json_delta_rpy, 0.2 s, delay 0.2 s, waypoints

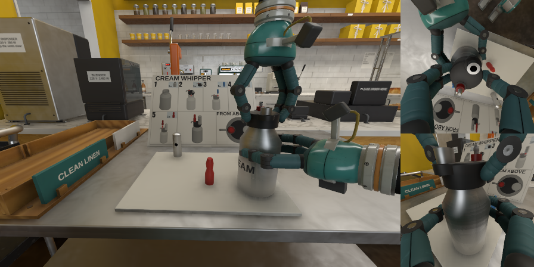R 518 54 102, 45 88 -15, 89 -45 0, 71, tips 0 -45 145, 12 43 146, -12 43 146. L 518 59 172, 1 0 -100, -63 77 0, 52, tips 0 34 145, 12 -34 147, -12 -35 147. Base. Head 25 17. Camera 192 39 225, 87 40 -29, 42 -91 0

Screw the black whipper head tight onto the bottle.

{"right": {"position": {"x": -0.1, "y": 0.2, "z": -0.3}, "rotation": {"roll": -0.3, "pitch": -0.1, "yaw": 0.1}, "grip": 0.45, "thumb": {"thumb_x": 0.0, "thumb_y": 40.1, "thumb_z": -10.7}, "index": {"index_x": 0.0, "index_y": -33.1, "index_z": -7.0}, "middle": {"middle_x": 0.0, "middle_y": -33.2, "middle_z": -7.0}}, "left": {"position": {"x": 0.2, "y": 0.8, "z": -0.2}, "rotation": {"roll": -0.1, "pitch": 0.2, "yaw": 1.2}, "grip": 0.52, "thumb": {"thumb_x": 0.0, "thumb_y": 10.1, "thumb_z": 0.0}, "index": {"index_x": 0.0, "index_y": -8.6, "index_z": 0.0}, "middle": {"middle_x": 0.0, "middle_y": -8.6, "middle_z": 0.0}}, "base": {"forward": 0.0, "left": 1.1, "turn_left": 0.0}, "head": {"pan": -0.1, "tilt": 0.0}}
